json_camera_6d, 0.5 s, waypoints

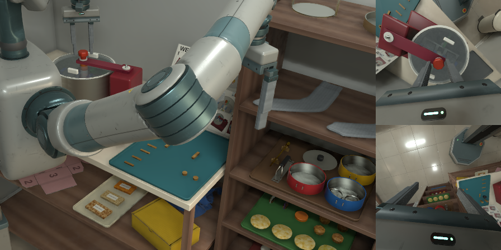R 116 -36 1040, -7 84 53, -60 -46 66, 128. L -396 -281 1735, -7 85 53, -95 10 -29, 48. Base. Camera 1012, 7 -84 -53
{"right": {"position": [0.116, -0.036, 1.040], "rotation": [-0.800, 0.271, -0.535, -0.596, -0.463, 0.656], "gripper": 0.128}, "left": {"position": [-0.396, -0.281, 1.735], "rotation": [0.299, 0.523, -0.798, -0.952, 0.105, -0.288], "gripper": 0.048}, "base": [0.000, 0.000, 0.000]}

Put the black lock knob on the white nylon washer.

{"right": {"position": [0.117, -0.035, 1.041], "rotation": [-0.800, 0.270, -0.536, -0.595, -0.464, 0.656], "gripper": 0.128}, "left": {"position": [-0.326, -0.300, 1.693], "rotation": [0.520, 0.482, -0.705, -0.851, 0.228, -0.472], "gripper": 0.048}, "base": [0.000, 0.000, 0.000]}
